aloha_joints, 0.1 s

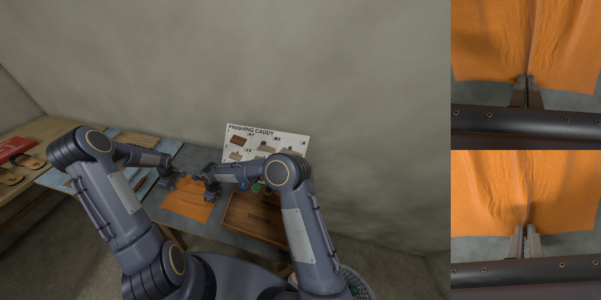R joints -36 72 16 77 -38 54 -17, 399 183 14, 0 0 -100, 100 -2 0, 5. L joints 39 33 11 104 -39 39 -92, 403 412 14, 0 0 -100, -100 2 0, 3. Torso joints 501. Base. Camera 52 24 723, 70 20 -69, 27 -96 0
[0.688, 0.584, 0.200, 1.815, -0.685, 0.682, -1.597, 0.02, -0.632, 1.249, 0.286, 1.342, -0.667, 0.938, -0.288, 0.05, 0.501, 0.000, 0.000, 0.000]

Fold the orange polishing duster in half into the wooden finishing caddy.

[0.690, 0.588, 0.200, 1.813, -0.686, 0.681, -1.601, 0.00, -0.632, 1.249, 0.285, 1.345, -0.668, 0.936, -0.287, 0.00, 0.501, 0.000, 0.000, 0.000]
